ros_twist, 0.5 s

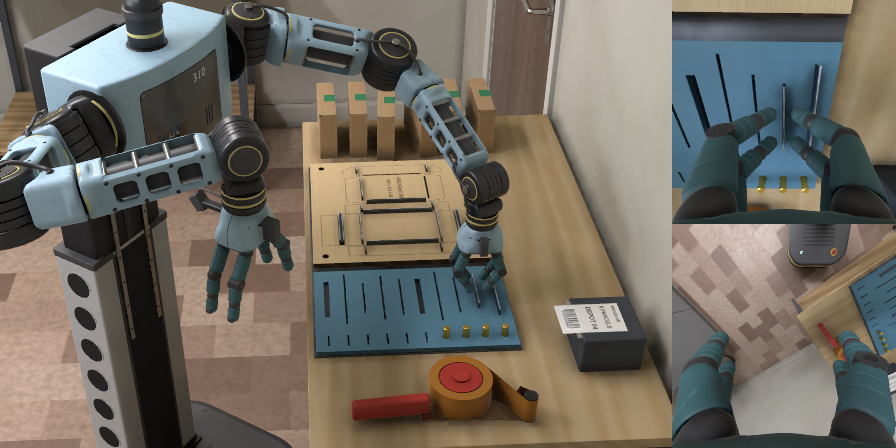R 438 -255 1168, 0 0 -100, 0 100 0, 112, tips 19 -66 131, 19 66 131, -19 66 131, -19 -66 131. L 546 296 847, 0 0 -100, 83 56 0, 14, tips 19 15 131, 19 -15 131, -19 -15 131, -19 15 131. Base. Camera 1151 -1137 2056, -44 69 -57, 85 53 -2

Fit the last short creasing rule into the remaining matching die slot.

right_twist: {linear: {x: 0.000, y: 0.000, z: 0.000}, angular: {x: 0.00, y: 0.00, z: 0.00}}
right_gripper: {position: 0.112}
right_thumb: {thumb_x: 0.000, thumb_y: 0.000, thumb_z: 0.000}
right_index: {index_x: 0.000, index_y: 0.000, index_z: 0.000}
right_middle: {middle_x: 0.000, middle_y: 0.000, middle_z: 0.000}
right_ring: {ring_x: 0.000, ring_y: 0.000, ring_z: 0.000}
left_twist: {linear: {x: 0.000, y: 0.001, z: -0.030}, angular: {x: 0.00, y: 0.00, z: 0.00}}
left_gripper: {position: 0.001}
left_thumb: {thumb_x: 0.000, thumb_y: -0.013, thumb_z: 0.000}
left_index: {index_x: 0.000, index_y: 0.013, index_z: 0.000}
left_middle: {middle_x: 0.000, middle_y: 0.017, middle_z: -0.001}
left_ring: {ring_x: 0.000, ring_y: -0.017, ring_z: 0.000}
cmd_vel: {linear: {x: 0.000, y: 0.000}, angular: {z: 0.000}}
